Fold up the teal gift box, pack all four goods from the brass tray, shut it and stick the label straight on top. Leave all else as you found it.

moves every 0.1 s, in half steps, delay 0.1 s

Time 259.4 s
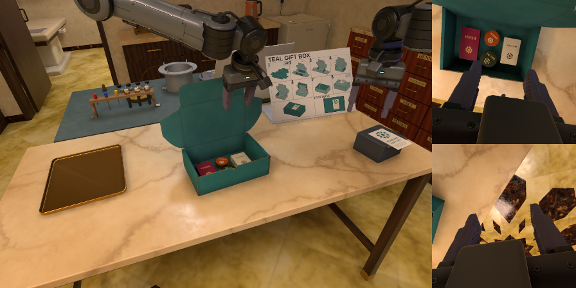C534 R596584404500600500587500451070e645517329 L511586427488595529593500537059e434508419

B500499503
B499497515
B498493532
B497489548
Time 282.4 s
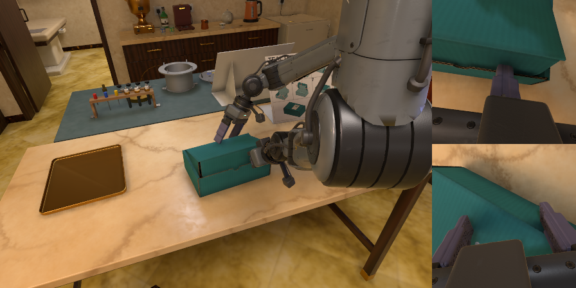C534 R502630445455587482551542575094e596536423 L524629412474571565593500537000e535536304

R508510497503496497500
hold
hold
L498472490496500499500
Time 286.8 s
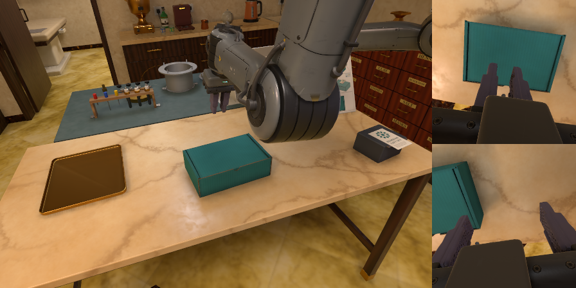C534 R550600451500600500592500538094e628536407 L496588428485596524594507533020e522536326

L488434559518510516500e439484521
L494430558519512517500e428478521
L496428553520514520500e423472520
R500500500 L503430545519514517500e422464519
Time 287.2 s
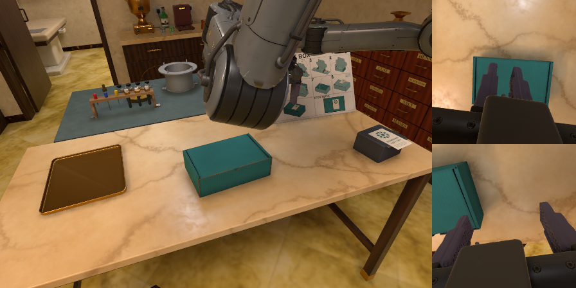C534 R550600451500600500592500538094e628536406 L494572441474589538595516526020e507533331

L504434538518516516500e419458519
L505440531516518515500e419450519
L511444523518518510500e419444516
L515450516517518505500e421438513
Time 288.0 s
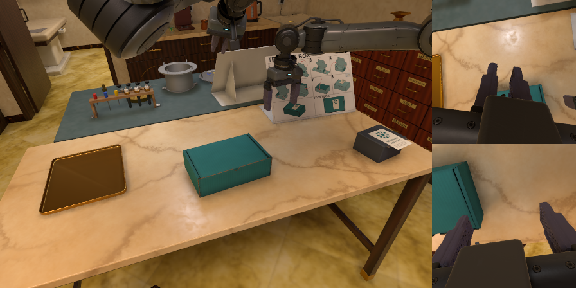C534 R550600451500600500592500538094e628535407 L499549449479574564597523505020e472508337

L514488448489514482500e443414498
L504494432482510481500e450412493
L495500421476504482500e457414488
L485502412472498483500e464414487
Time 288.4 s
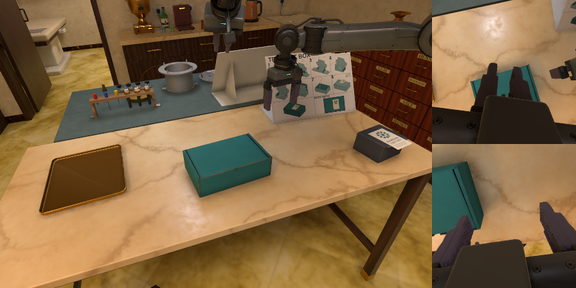C534 R550600451500600500592500538094e628536407 L501547436495581559599511494020e459489336

L477502405469492486500e471416485
L469500400467486489500e476422482
L466496400465484491500e482426481
L467494401467480492500e486432480
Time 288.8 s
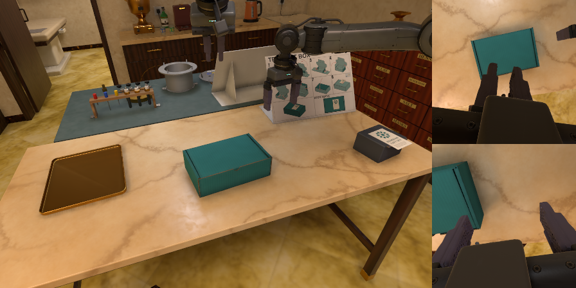C534 R550600451500600500592500538094e628536406 L496547415499592538600500501020e452471332

L466490406470478495500e490442475
L469488411471478496500e496448480
L474486421473480497500e495452482
L478486432477480499500e496462486
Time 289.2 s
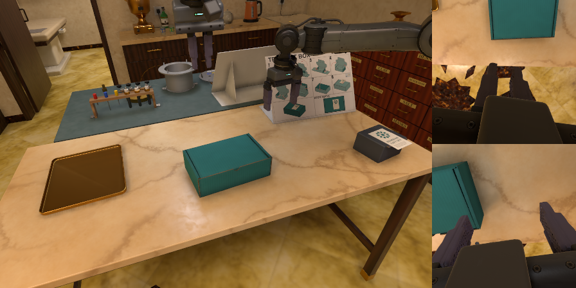C534 R550600451500600500592500538094e628536406 L488545394498599517598499518020e449457326

L481488443482482500500e501470487
L485490454486486501500e501474490
L491490468489490501500
L495494479492492501500
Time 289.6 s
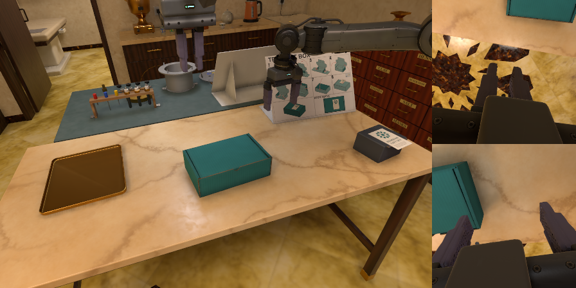C534 R550600451500600500592500538094e628535407 L485542382497600504595501530020e449450322

L497498492
hold
L500500500
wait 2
R515492510510486501460
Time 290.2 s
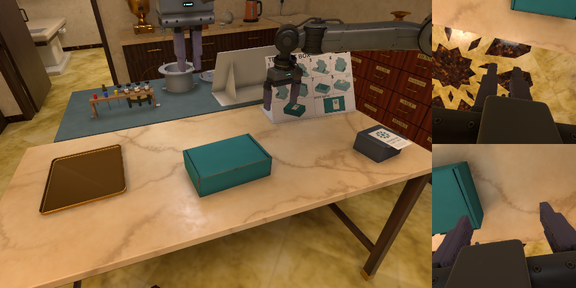C534 R550600451500600500592500538094e628535407 L484541380497600501594502533020e449449322

R530482521520472502460
R543476527528462501460
R541472529533456502500
R541472529530458502460
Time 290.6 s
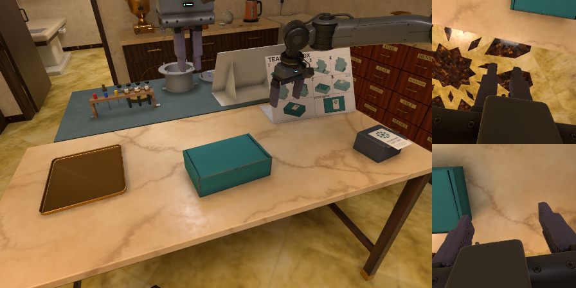C534 R555596454498599514584494554083e641532417 L484541380497600501594502533020e449449322

R534474525526462501460
R528478520523466501472e544424640
R525484517518472500500e521428621
R521488513514478499500e503436599
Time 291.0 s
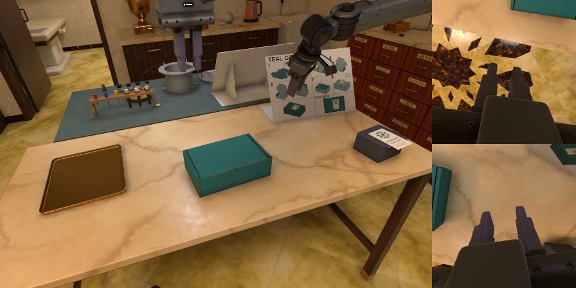C534 R563590460489594533565481574026e656517449 L484541380497600501594502533020e449449321

R515488510513480501500e487438590
R515488510513480501500e478438585
R520490510513482501500e469446574
R522490509513482501500e467458559
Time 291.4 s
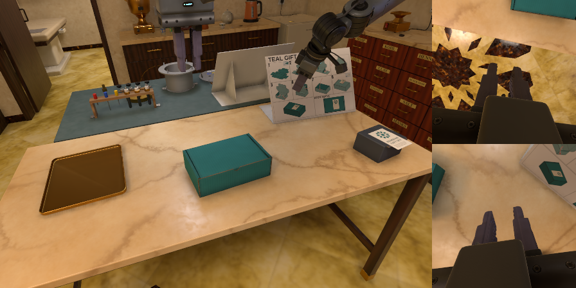C534 R567587463483590541552473581026e654503471 L484541380497600501594502533020e449449322

R522488509514482499500e470474540
R520488510514480499500
R520488510514480499500
R523484513517478502500
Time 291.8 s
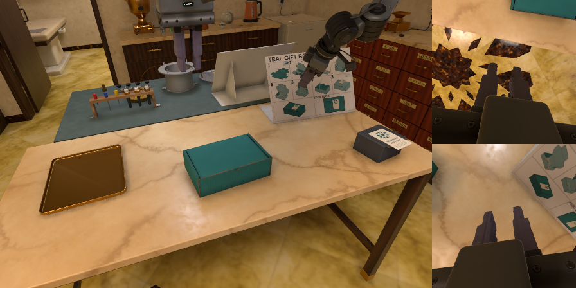C534 R571585465476585547540464585026e647496480 L484541380497600501594502533020e449449322

R532476521526466501500
R541470526534456501500
R546466527537452501500
R543466524536452502500
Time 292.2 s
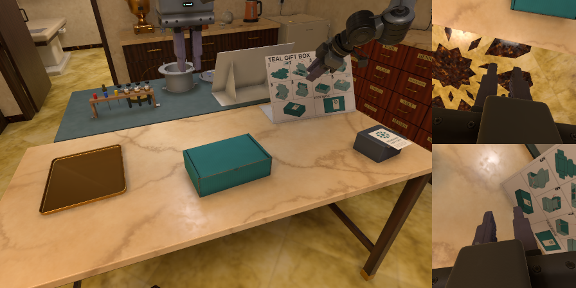C534 R578579469462575554518449584026e650493481 L484541380497600501594502533020e449449322

R541466523536452502500
R542466522536452502500
R541466520534452501500
R541466520534450501500
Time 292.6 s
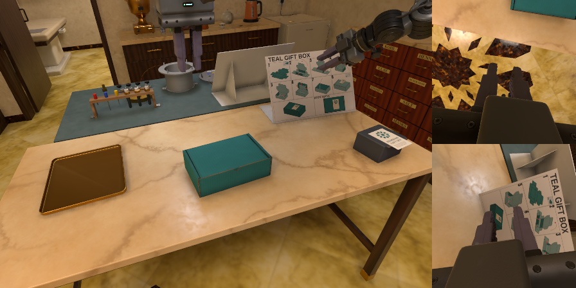C534 R588572475441560554490428568026e659481481 L484541380497600501594502533020e449449321

R542466519534450504500
R544466517534452504500
R545468516534452501500
R541470515531456501500
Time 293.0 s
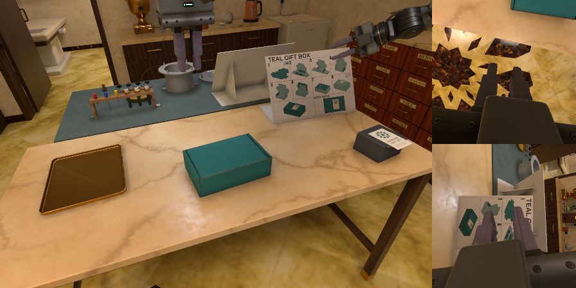C534 R597564479422545542471413539026e665468481 L484541380497600501594502533020e449449321

R532476512526464501500
R520484507517474502500
R510492504509488502500
hold
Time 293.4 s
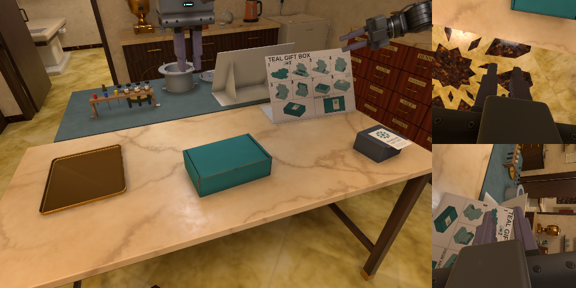C534 R605559482411538527464408512026e667461481 L484541380497600501594502533020e449449322

R499500499500500500500
hold
R500500500
B500501497
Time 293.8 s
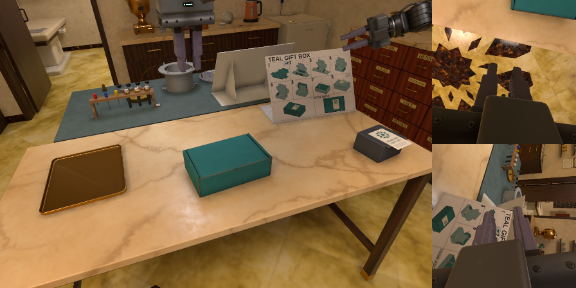C534 R605558482411537526464407510026e667461481 L484541380497600501594502533020e449449322

B501503487
B502506472
B503509457
B504511445
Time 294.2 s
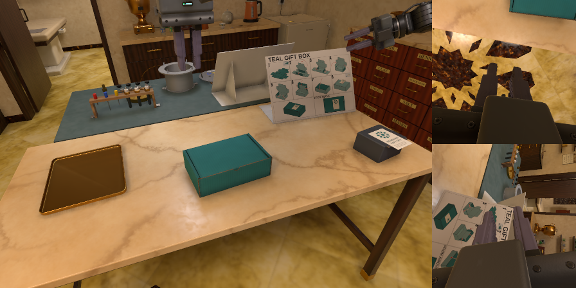C534 R609558480412537530465407512026e671461476 L484541383497600501596502529020e446449326

B505513437
B506514434
B505515434
B505513439
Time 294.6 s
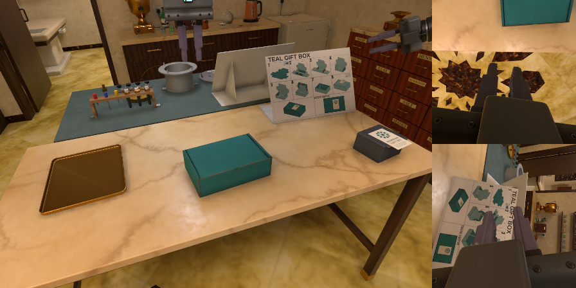C534 R625558470419537546468407518026e685461455 L484541398497600502599502510020e437449349

B504511448
B503508460
B502505475
B501502489
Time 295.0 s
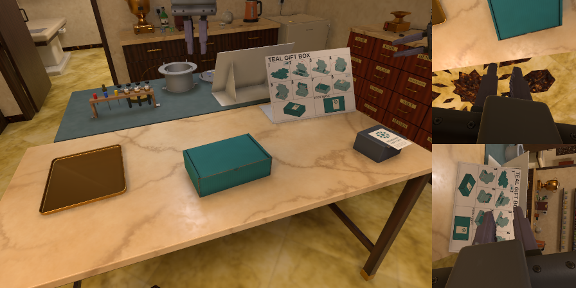C534 R637558458428537558471407524026e694461434 L487541411498600502600502494020e432449370

B500502490
B499505477
B499509460
B499512447
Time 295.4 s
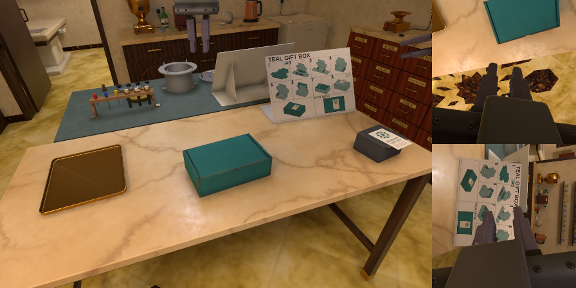C534 R641558454431537562472407525026e697461427 L488541415498600502599502489020e431449377

B499514438
B499515433
B499515433
B499514438
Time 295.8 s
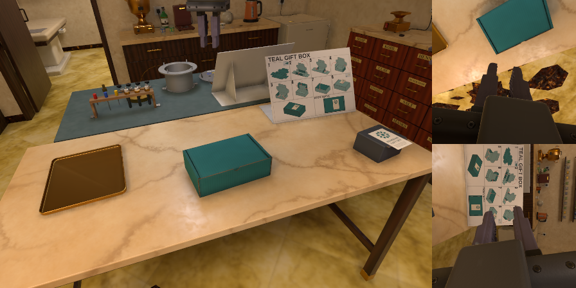C534 R653558436443537574477407530026e702461399 L495541425498600502596502471020e432449399

B499512446
B499509457
B500506472
B500502488
